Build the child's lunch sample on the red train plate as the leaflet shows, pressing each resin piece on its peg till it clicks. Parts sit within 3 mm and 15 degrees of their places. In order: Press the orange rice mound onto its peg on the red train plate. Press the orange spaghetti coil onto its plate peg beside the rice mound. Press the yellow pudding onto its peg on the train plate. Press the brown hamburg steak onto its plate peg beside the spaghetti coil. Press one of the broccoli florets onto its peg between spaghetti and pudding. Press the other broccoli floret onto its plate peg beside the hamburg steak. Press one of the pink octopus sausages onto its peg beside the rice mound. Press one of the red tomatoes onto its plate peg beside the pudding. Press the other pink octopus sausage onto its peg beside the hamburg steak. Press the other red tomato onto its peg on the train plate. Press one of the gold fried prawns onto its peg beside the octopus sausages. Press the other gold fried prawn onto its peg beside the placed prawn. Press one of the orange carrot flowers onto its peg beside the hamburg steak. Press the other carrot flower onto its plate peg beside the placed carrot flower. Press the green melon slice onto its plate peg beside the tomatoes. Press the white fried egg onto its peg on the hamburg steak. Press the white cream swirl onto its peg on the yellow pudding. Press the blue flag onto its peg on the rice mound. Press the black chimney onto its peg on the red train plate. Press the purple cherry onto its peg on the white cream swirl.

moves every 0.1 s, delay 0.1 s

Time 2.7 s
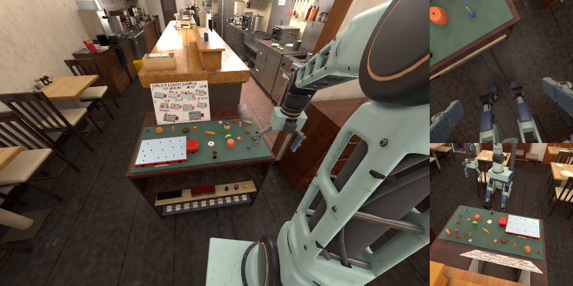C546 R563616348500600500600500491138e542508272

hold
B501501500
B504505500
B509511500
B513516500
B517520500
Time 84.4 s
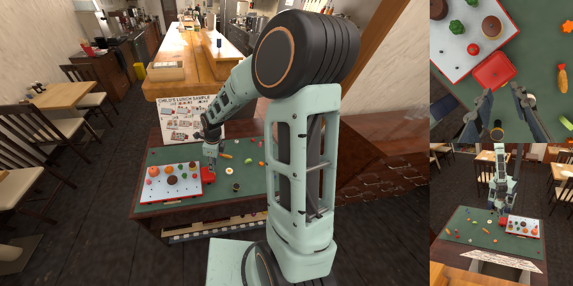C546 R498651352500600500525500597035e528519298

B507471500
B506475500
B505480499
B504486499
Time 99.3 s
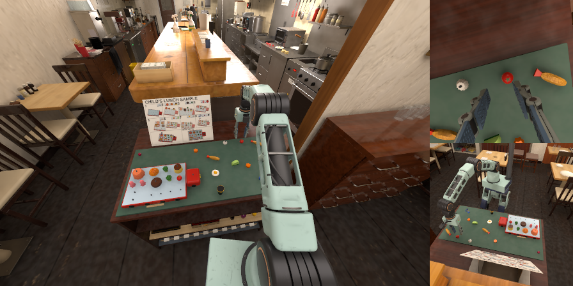C546 R543659417500600499599501516047e539562335

R503511502
R501505501
R500501500
hold
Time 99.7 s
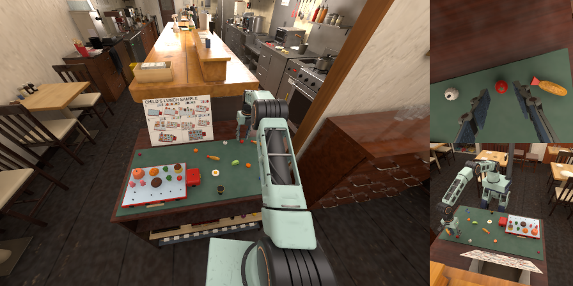C546 R546664419500600500599500516047e541566336

hold
hold
R500508500
R500516501
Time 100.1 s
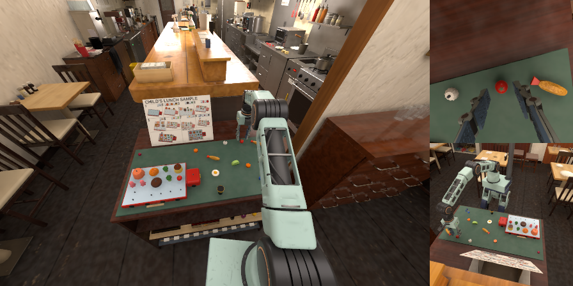C546 R546664419500600500599500516047e541566336

R500517501
R500513500
R500508499
R500505500
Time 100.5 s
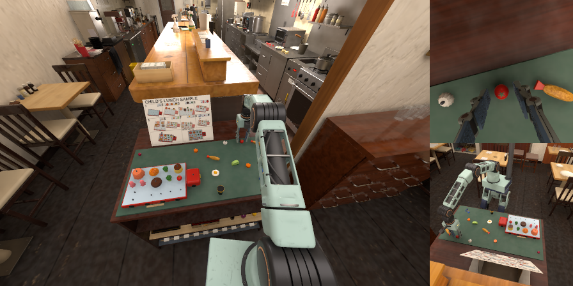C546 R546671419500600500599500516047e541569337

hold
hold
R500499500500500500460
R500499500500500500460
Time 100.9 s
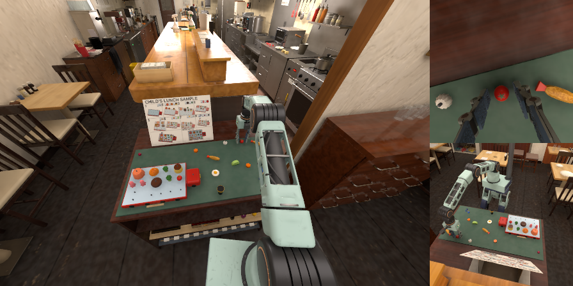C546 R546672419500600500599500516047e541570337

R500500500500500500460
R500500500500500500461
hold
hold
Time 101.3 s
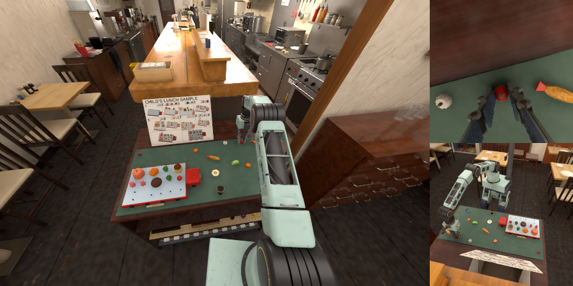C546 R546672419500600500599500516025e541570337

R500499500
R499492499500501500500
R497484497
R490477491500503500500
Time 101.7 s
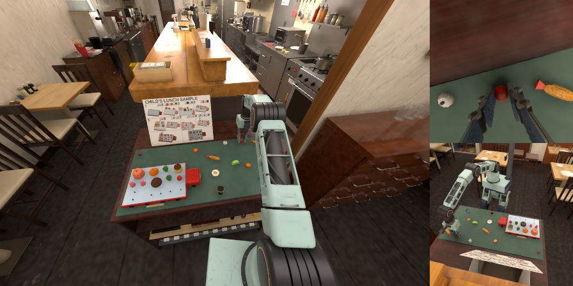C546 R545669419500600500599500515025e541569337

R482473484500504500500
R473475475500505500500
R466480469499506500500
R462486465499506500500
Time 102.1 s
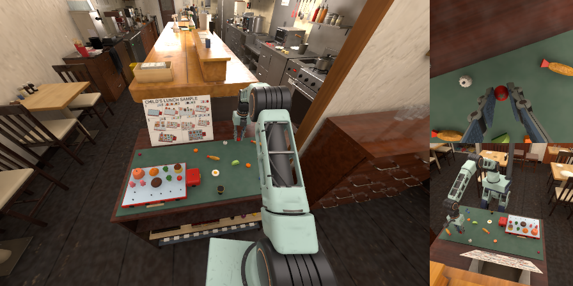C546 R536659410500600501600500508025e536554331

R461491464499506500500
R460495463499506500500
R460497463499506500500
R460499463499506500500
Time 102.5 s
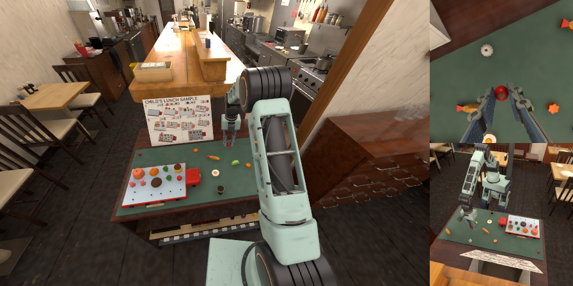C546 R519655395500600501600500499025e527540321

R461499464499506500500
R460500464499506500500
R460500463499506500500
R460500463500506500500
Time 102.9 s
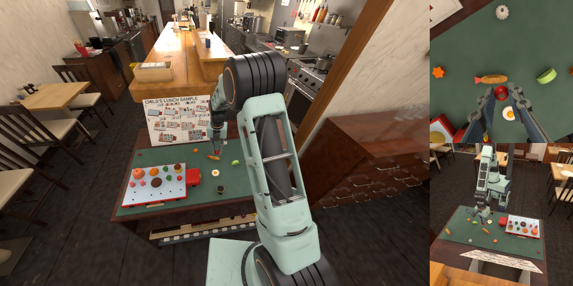C546 R501655379500600500599500489025e518532312

R461500464500506500500
R460500464499506501500
R460500463499506501500
R461499463500506500500
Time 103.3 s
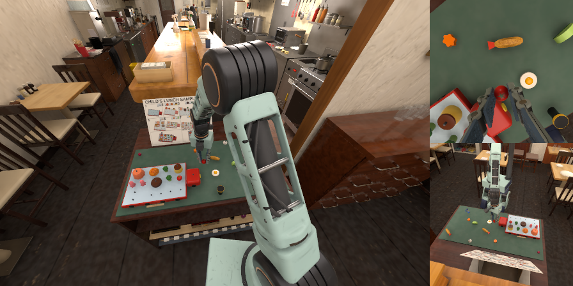C546 R484655362500600500598500480025e510527303

R460500464500506500500
R459501464499506500500
R460502464499506500500
R460503463500506500500
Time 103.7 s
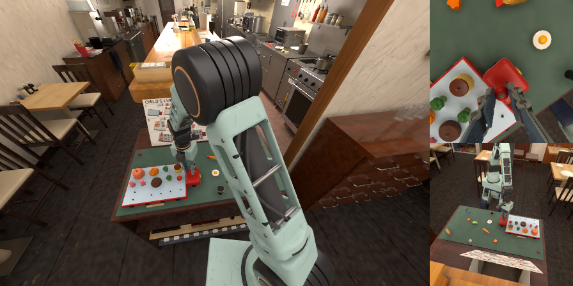C546 R466656346500600500596500471025e501524294

R461504464500505501500
R465507467500505501500
R470510472499505500500
R480511482499503500500
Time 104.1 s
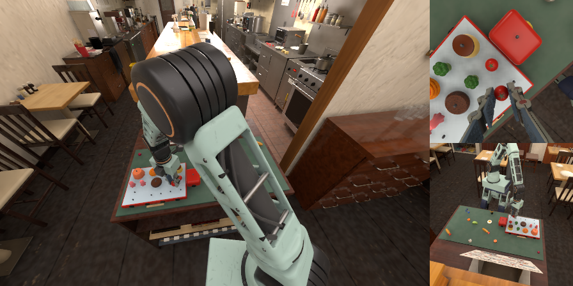C546 R450658331500600500593500463025e493525286

R489509491
R496505497500501501500
R499502499
hold
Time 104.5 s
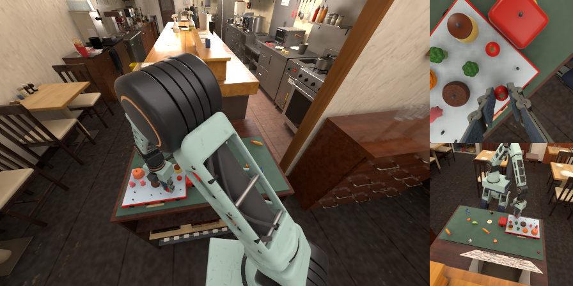C546 R446661327500600500592500461025e489527285

hold
R501503501
R501507502
R501508502
R500508501
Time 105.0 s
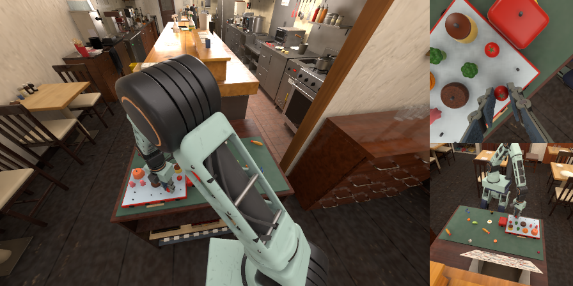C546 R446663328500600500592500461025e488528286

R500508500
R500509500
R500509500
R500513500
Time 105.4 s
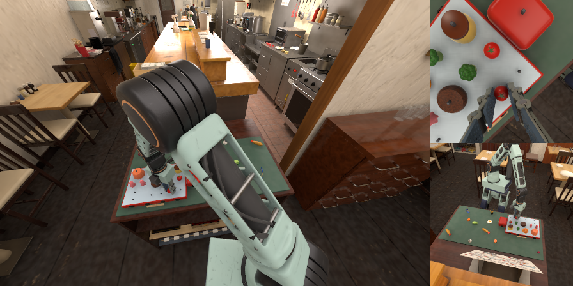C546 R446666328500600500592500461025e487530287

R500514500
hold
R500509500
R500504500
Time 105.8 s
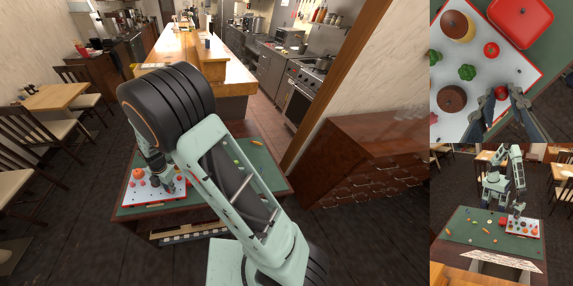C546 R445666328499600500592501461025e486530288

R500500500
R500497500
hold
R500496500
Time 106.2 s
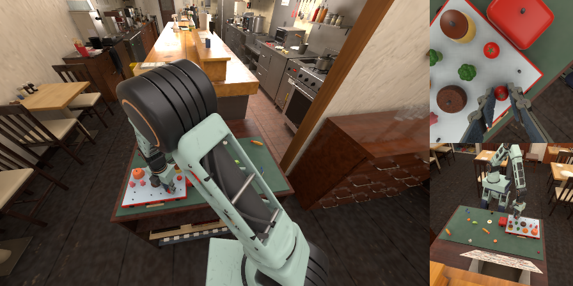C546 R446666328499600500592501461025e487529287

hold
hold
R500496500500500499510
hold
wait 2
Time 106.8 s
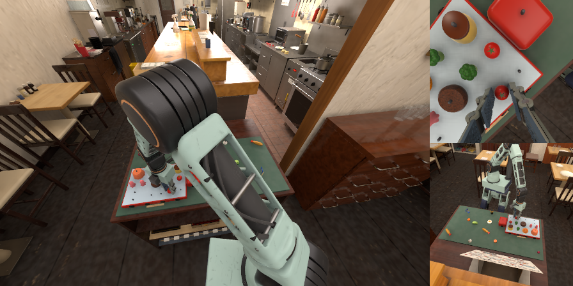C546 R446665328500600500592500461035e487529287

R500498500
R500490500
R502483502500502500500
R506480505500505500500
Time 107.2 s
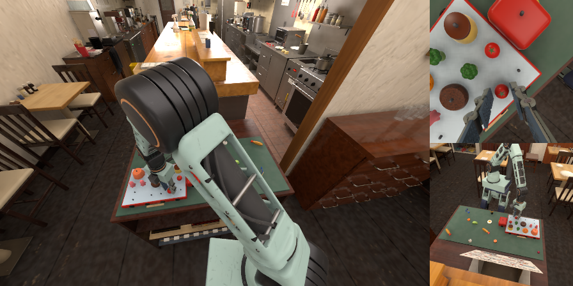C546 R446663328500600500592500461035e488528286

R514481513500511500506
R524485525500519500500
R532490534500525500500
R536494537500527500500
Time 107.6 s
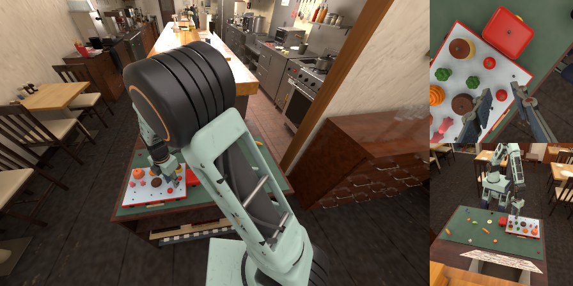C546 R452655334500600500584500446041e493524285

R537497538500527500500
R537499538500526500500
R537500538500526500500
R537500538500527500500
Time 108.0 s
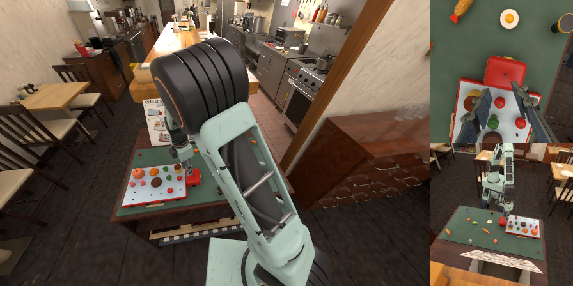C546 R468653350500600500555500417041e497525291

R536501538500527500500e501511518
R537504538500527499500
R536507538501527499500
R536511537501526500500
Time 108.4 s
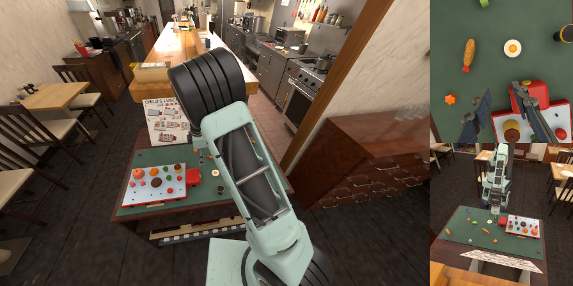C546 R484654367500600499517499402041e498530300

R531516532501524500500
R525521526501522500500
R516522517501517500500
R509518509501511499500
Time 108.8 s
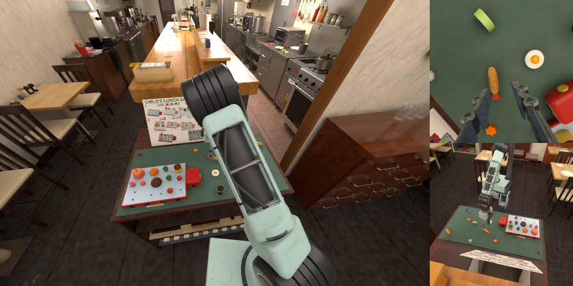C546 R498660381499600499480499402041e500539310

R503511503501505499500
hold
R499501499500500500500
hold
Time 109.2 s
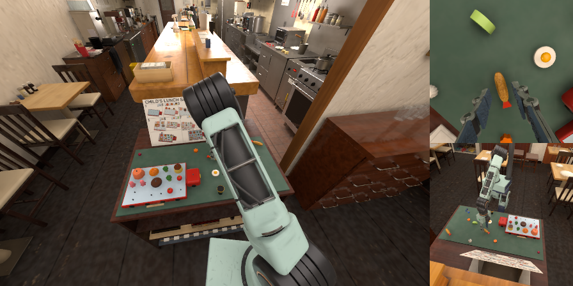C546 R500666384500600500470500405041e499543314

hold
hold
R501506500
R501513500
R501514500
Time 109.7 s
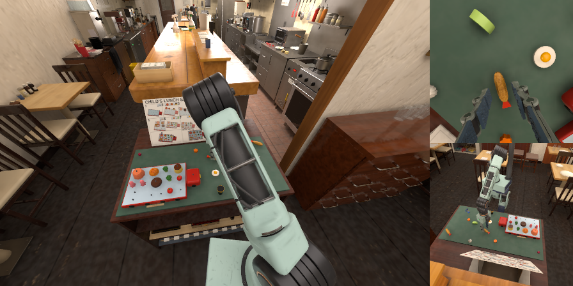C546 R500667384500600500470500405041e499543314

R500511500
R500507500
R500504500500500500460
hold
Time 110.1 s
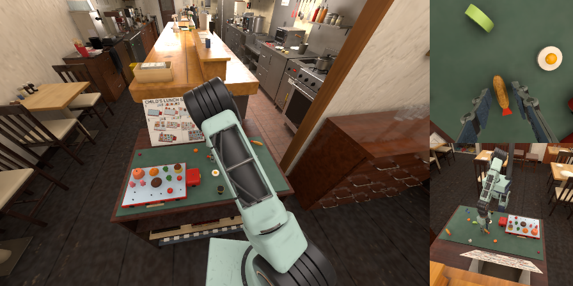C546 R500672383500600500470500405041e498546316

hold
hold
hold
hold
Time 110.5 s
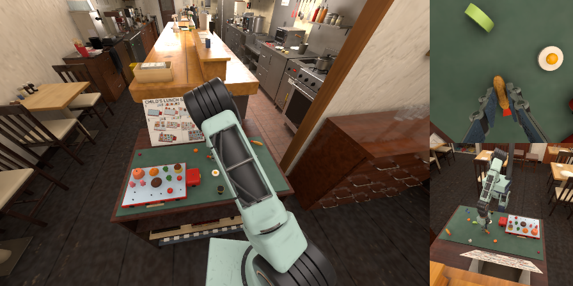C546 R500672383500600500470500405020e498546316

R500498500
R499492500500496500500
R498485498500490500500
R493477495500481500500
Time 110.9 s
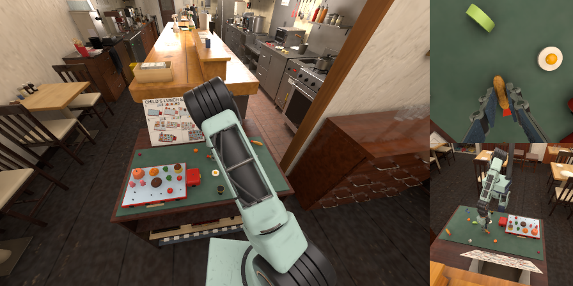C546 R500670383500600500473500404020e499545315

R486472492500473500500
R479473488500469500500
R474478485499467500500
R471483483499467500500
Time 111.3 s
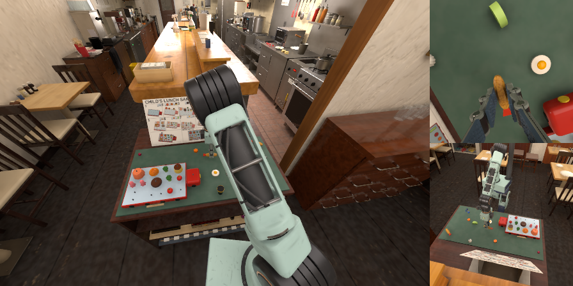C546 R494660380500600501509501400020e501537309

R469487482499468500500
R468491481500468500500
R467493481500468500500
R467495481499467500500
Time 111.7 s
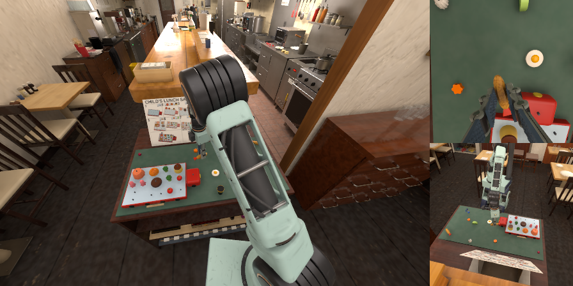C546 R481653372500600501556500417020e500532303

R467497481499467500500
R467499481499468501500
R467499481500468501500
R467499481500468500500
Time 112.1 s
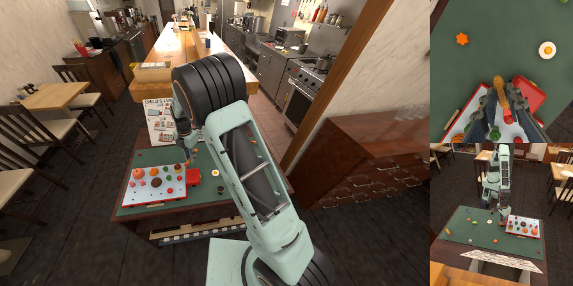C546 R466652364500600500589500454020e498530300

R466500480500467500500
R467501481500468500500
R467500482500468501500
R467500481500468501500
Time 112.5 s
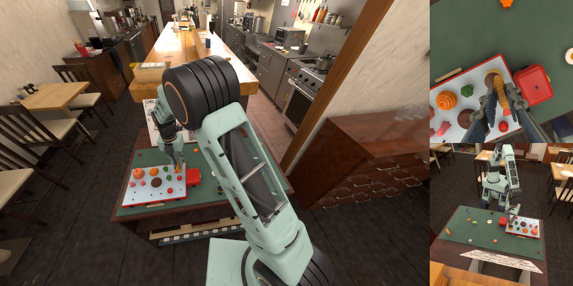C546 R452652355500600500600500502020e495531298

R467500481500468500500
R467500481500468500500
R467500481499468500500
R467500481500468500500
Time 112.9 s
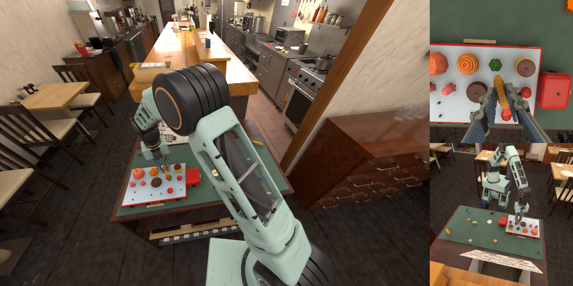C546 R437652347500600500587500550020e492533298

R466501481500468501500
R467502480500467501500
R467501481500467500500
R467502481500468500500
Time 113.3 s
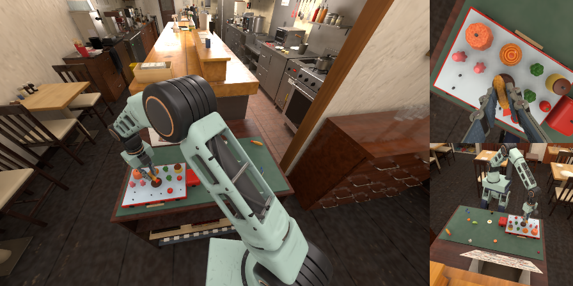C546 R422652338500600500552500585020e487537298

R467503481500468501500
R470504483500471501500
R473506484500474500500
R481511489500480500500
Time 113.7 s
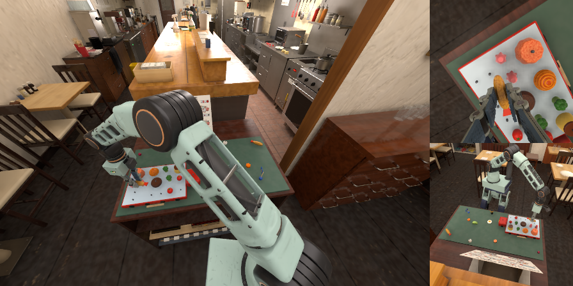C546 R408653330500600500507500600020e480544299

R489515494500487501500
R495515497500494501500
R498514499500498501500
R500509500500499500500
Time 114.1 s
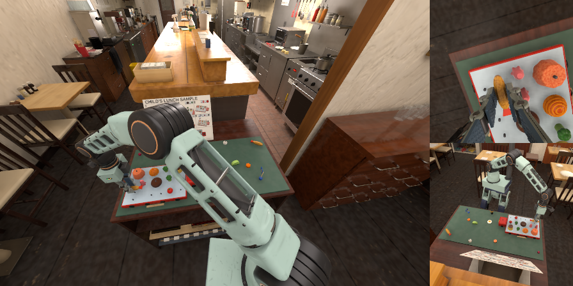C546 R402660326500600500485500599020e476550299

R501503501
hold
hold
R500503500
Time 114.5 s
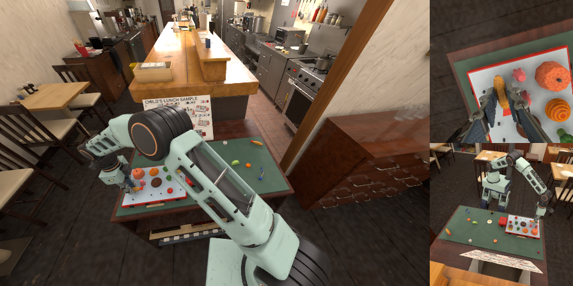C546 R403661327500600500485500599020e476550300

R501507499
R501509499
R500508500
R500508500
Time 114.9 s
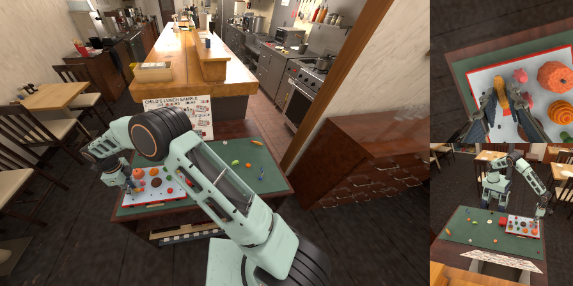C546 R403664326500600500485500599020e475551300

R500509500
R500509500
R500512500
R500514500
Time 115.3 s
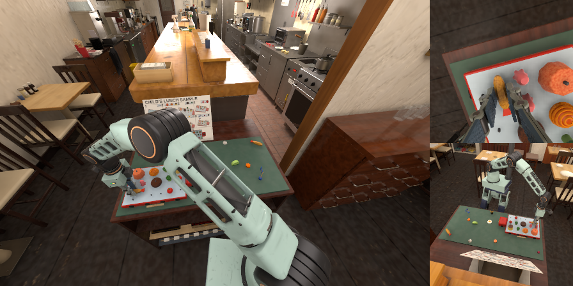C546 R402666327499600501485499599020e474553301

hold
R501509500
R501504500
R501500500
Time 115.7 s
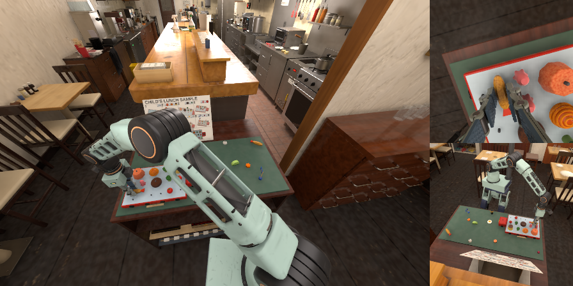C546 R402666327499600500485500599020e474553300

R501497500
hold
hold
R501496500500500499510
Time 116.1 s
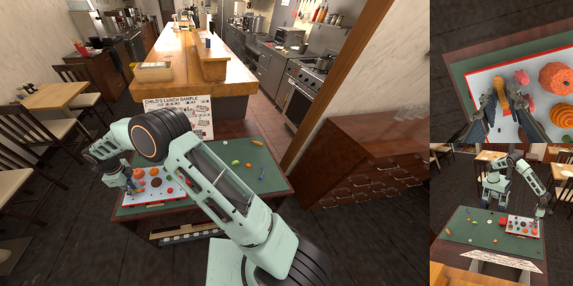C546 R403666326499600500485500599020e475552300

R501496500500500499507
R500498500
hold
R499497500
